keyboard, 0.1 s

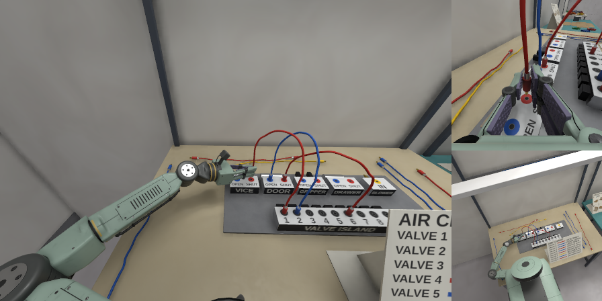R 92 409 459, 89 25 37, 38 0 -92, 14. Base. Camera 516, 0 57 82, 100 0 0

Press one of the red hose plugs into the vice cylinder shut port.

> f2 x13
